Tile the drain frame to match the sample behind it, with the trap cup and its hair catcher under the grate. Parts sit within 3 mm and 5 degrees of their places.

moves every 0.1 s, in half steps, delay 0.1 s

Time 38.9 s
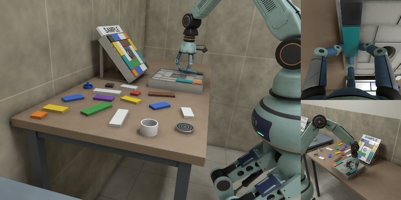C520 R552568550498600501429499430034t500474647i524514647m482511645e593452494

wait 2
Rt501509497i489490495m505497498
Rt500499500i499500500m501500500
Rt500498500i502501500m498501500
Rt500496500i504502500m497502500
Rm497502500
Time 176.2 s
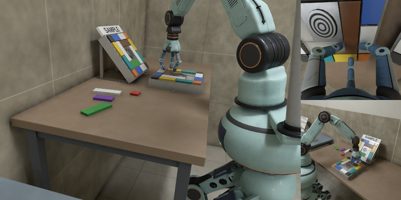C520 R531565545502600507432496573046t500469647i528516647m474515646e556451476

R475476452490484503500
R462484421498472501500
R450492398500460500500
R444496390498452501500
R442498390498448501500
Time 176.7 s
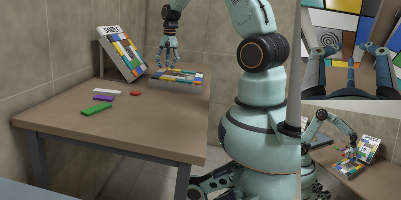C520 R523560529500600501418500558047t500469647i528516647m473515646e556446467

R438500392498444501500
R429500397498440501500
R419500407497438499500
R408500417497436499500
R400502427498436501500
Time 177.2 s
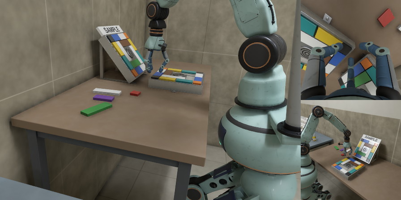C520 R505560500500600501400500508047t500469647i528516647m473515646e553442454

R390502439498438501500
R385500451498440501500
R379500461498440501500
R378504468499444503500
R379510470499448503500
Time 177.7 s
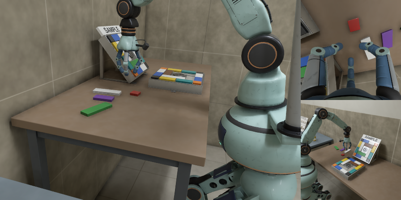C520 R472560483501600500415501447047t500469647i528516647m473515646e536453452

R390518473499456503500
R409532479499466503500
R437538487499478503500
R468538494501488502500
R490528498
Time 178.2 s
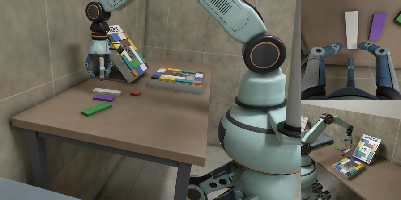C520 R449566477501600500436500423047t500469647i528516647m473515646e523465452

hold
R501502502
hold
hold
R500526500t500496500i503502500m496502500
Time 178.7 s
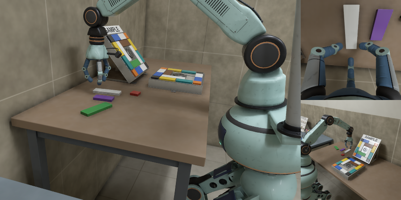C520 R447570477500600500438500422047t500469647i528516647m473515646e521467452

R502550499500502500500
R502552499t500497500i502501500
R500538500
R500520500
R500506500
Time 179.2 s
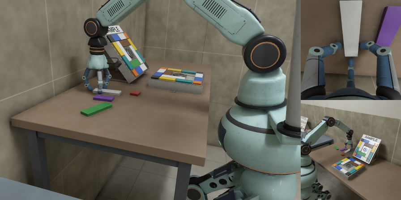C520 R448580477500600500437500422054t500465647i530517646m470517646e518472453

hold
hold
Rt500512500i490495500m510495500
hold
Rt500512500i490494500m510495500
Rt500499500i501500500m510494500
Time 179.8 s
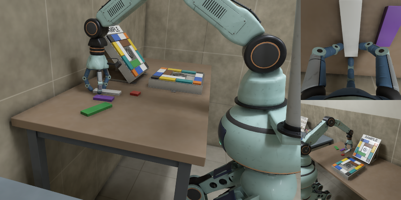C520 R448580477500600500437500422041t500472647i525515647m475514646e518472453

R500504500500500500500t500505498i495496498m503498499
Rt500512495i486491494m510494495
Rt500519492i477487489m516491490
R500504500t500520491i476486488m518490489
R500494500t500518492i477485488m517490490
R500480500i479485489
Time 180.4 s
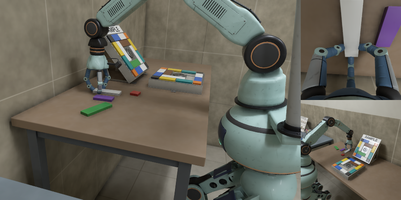C520 R448580477500600500437500422034t500475646i524515646m481511645e518472453

R505456502t500515494i481486491m513492493
R518432504t500513495i485488493m510495496
R543424510500502500500
R575432516t500515494i482486491m512494494
R599450519499502498500t500516493i480485490m515492493
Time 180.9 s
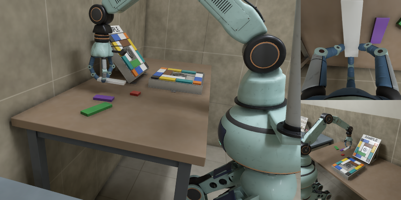C520 R454565478499600500436500423035t500475646i524515646m481511645e525463452

R614474521499504498500t500518492i478483488m517491491
R620490524499504498500m516491492
R622496528499504498500
R618498534m516492492
R614500543501504497500
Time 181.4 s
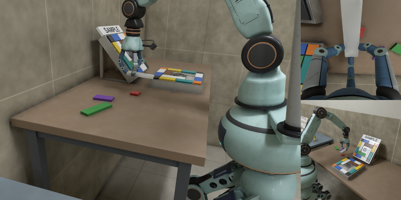C520 R486560486499600500434499425034t500475646i524515646m481511645e545446451

R609500555501504497500
R602500565499504498500
R596500574499504498500
R589500583501504497500
R581500593501504497500
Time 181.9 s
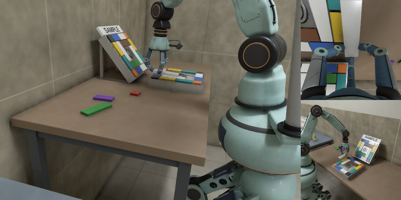C520 R514560503499600500431499427034t500475646i524515646m482511645e557441452

R572500598
R566502603501502497500
R563502607501504497500i479482488m515492493
R560504600
R551506586502502499500
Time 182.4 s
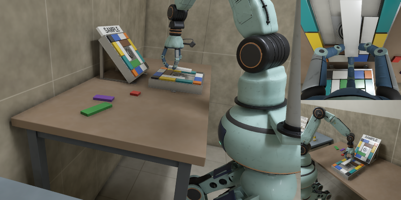C520 R533560530500600499429499429034t500475646i525514646m482511645e560444465

R538510566
R524516544
R512514523
R505506509
hold
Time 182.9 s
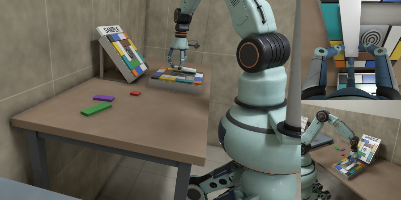C520 R540563543500600500429499430034t500475646i525514646m482511645e561449476

hold
Rt501518492m513492494
hold
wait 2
R501502502503504505500
R502506504504506512500
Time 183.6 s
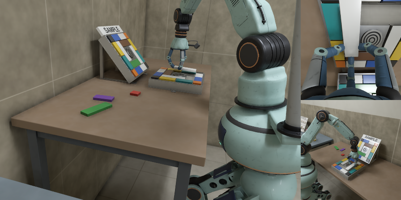C520 R540563543499600500429500430034t500475646i525514646m482511645e561449476

R504512503
R503518501
R500512500
R500504500
Rt501518492m512493495
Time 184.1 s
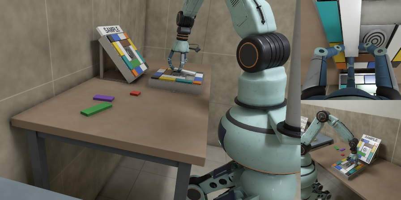C520 R540566543495600502427497432034t500475646i525514646m482511645e562449477

hold
hold
Rt501509496i489491495m506496497
Rt500499500i499500500m501500500
Rt500498500i502501500m498501500
Rt500497500i503502500m497502500
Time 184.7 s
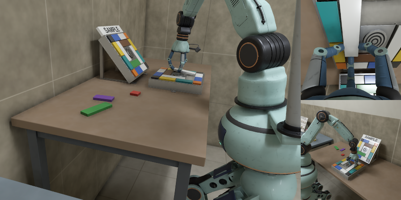C520 R540566543495600502427497432037t500473647i526515647m481511645e562449477

R500500500t500497500i503501500m497502500
Rm496502500
Rt500498500i499500500m496502501
Ri499500500m496502501
R500492500499500498500m496502501
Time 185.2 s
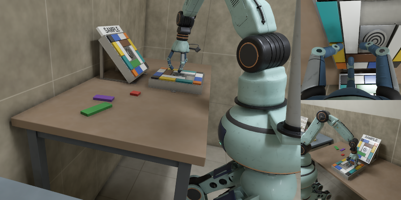C520 R540566543495600502427497432045t500469647i528516647m476514646e562449477

R497478499498500492500
R486472485497506490500
R467476458497514495500
R450482433499524498500
R439490415499532498500
